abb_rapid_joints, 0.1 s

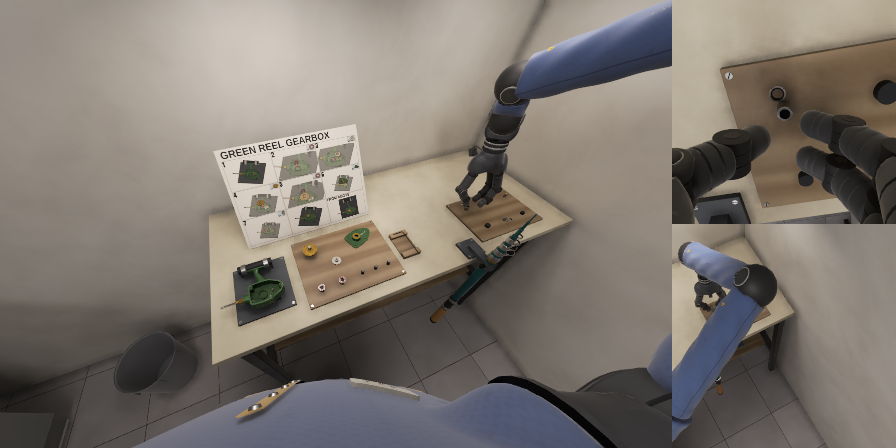R joints -46 137 23 106 -59 25 -139, 688 -489 62, -14 -6 -99, 13 -99 4, 20, tips 0 -22 176, 15 21 178, -15 21 178. Torso joints 598. Base. Camera 135 -9 591, 65 -1 -76, -2 -100 0
MoveAbsJ [-45.6,136.6,23.1,105.7,-59.5,24.7,-139.3], vmax, fine, tool0;
g_MoveTo 20.3;
Set_thumb [0.0,-22.0,176.4];
Set_index [15.2,21.0,177.6];
Set_middle [-15.2,20.6,178.3];
Set_torso [598.2];
Set_base [0.0,0.0,0.0];

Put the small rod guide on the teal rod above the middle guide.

MoveAbsJ [-45.4,135.9,23.0,106.2,-58.7,23.8,-139.2], vmax, fine, tool0;
g_MoveTo 20.4;
Set_thumb [0.0,-21.9,176.5];
Set_index [15.2,21.4,177.6];
Set_middle [-15.2,20.7,178.2];
Set_base [0.0,-0.1,0.0];
